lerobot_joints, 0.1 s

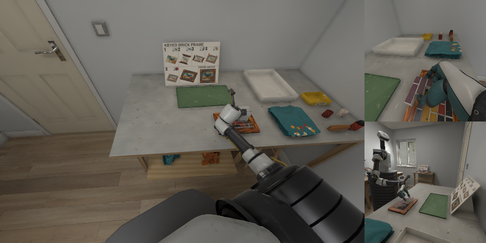R joints 0 38 88 -19 -78 137, 415 -612 79, 56 -36 -75, -46 -88 8, 30, tips 14 15 124, 15 75 125, 7 45 63, -10 42 56, -22 42 51. Torso joints 366. Base. Camera 71 -43 663, 56 -31 -77, -48 -88 1
{"j1.pos": 0.3, "j2.pos": 37.6, "j3.pos": 88.2, "j4.pos": -18.9, "j5.pos": -77.9, "j6.pos": 137.4, "grip.pos": 31, "thumb_x.pos": 14.3, "thumb_y.pos": 15.4, "thumb_z.pos": 124.5, "index_x.pos": 14.9, "index_y.pos": 75.3, "index_z.pos": 125.3, "middle_x.pos": 6.5, "middle_y.pos": 44.6, "middle_z.pos": 63.2, "ring_x.pos": -10.3, "ring_y.pos": 41.8, "ring_z.pos": 56.2, "little_x.pos": -21.8, "little_y.pos": 41.9, "little_z.pos": 51.3, "t1.pos": 366.2, "forward.pos": 0.0, "left.pos": 0.0, "turn_left.pos": 0.0}

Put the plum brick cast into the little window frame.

{"j1.pos": -9.1, "j2.pos": 47.3, "j3.pos": 89.6, "j4.pos": -7.9, "j5.pos": -71.0, "j6.pos": 144.3, "grip.pos": 15, "thumb_x.pos": 16.8, "thumb_y.pos": 43.8, "thumb_z.pos": 118.3, "index_x.pos": 18.2, "index_y.pos": 48.4, "index_z.pos": 118.4, "middle_x.pos": 6.5, "middle_y.pos": 44.7, "middle_z.pos": 63.2, "ring_x.pos": -10.0, "ring_y.pos": 41.6, "ring_z.pos": 56.4, "little_x.pos": -21.2, "little_y.pos": 41.2, "little_z.pos": 51.8, "t1.pos": 366.2, "forward.pos": 0.0, "left.pos": 0.2, "turn_left.pos": 0.0}
